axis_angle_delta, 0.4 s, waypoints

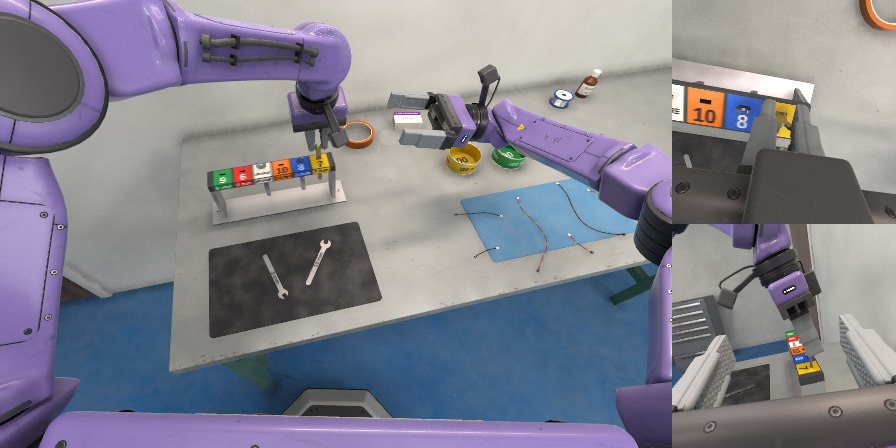R 601 -107 226, -13 98 16, 99 13 0, 94. L 613 50 156, 25 7 -97, 25 -97 0, 17. Camera 121 1 600, 55 1 -83, 2 -100 0

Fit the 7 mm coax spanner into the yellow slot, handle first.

right position: 0.0 0.0 0.0
left position: -0.1 0.0 -2.7; rotation: -0.39 -0.83 -0.40 0.3; gripper: 0.0
